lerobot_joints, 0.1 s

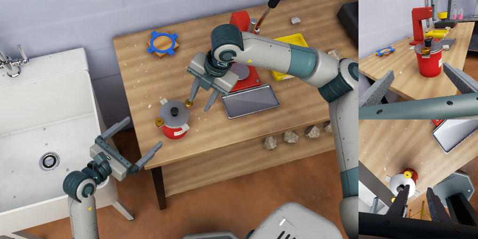R joints 89 13 -70 97 -86 99 124, 552 55 190, -4 18 -98, -64 -76 -11, 44. L joints -4 23 20 136 -107 72 -27, 511 241 87, 68 -67 -29, -70 -72 1, 128. Torso joints 698. Base. Camera 76 168 1055, 44 -5 -90, -9 -100 1
{"right_j1.pos": 88.5, "right_j2.pos": 13.1, "right_j3.pos": -70.3, "right_j4.pos": 97.4, "right_j5.pos": -85.5, "right_j6.pos": 99.0, "right_j7.pos": 124.4, "right_grip.pos": 34, "left_j1.pos": -3.6, "left_j2.pos": 22.9, "left_j3.pos": 20.3, "left_j4.pos": 136.2, "left_j5.pos": -106.7, "left_j6.pos": 72.0, "left_j7.pos": -27.4, "left_grip.pos": 100, "t1.pos": 698.1, "forward.pos": 0.0, "left.pos": 0.0, "turn_left.pos": 0.0}

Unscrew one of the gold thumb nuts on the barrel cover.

{"right_j1.pos": 94.4, "right_j2.pos": 5.6, "right_j3.pos": -79.4, "right_j4.pos": 85.8, "right_j5.pos": -86.3, "right_j6.pos": 99.9, "right_j7.pos": 144.2, "right_grip.pos": 34, "left_j1.pos": -3.1, "left_j2.pos": 17.3, "left_j3.pos": 13.6, "left_j4.pos": 138.2, "left_j5.pos": -114.6, "left_j6.pos": 70.7, "left_j7.pos": -27.2, "left_grip.pos": 100, "t1.pos": 697.7, "forward.pos": 0.0, "left.pos": 0.1, "turn_left.pos": 0.0}
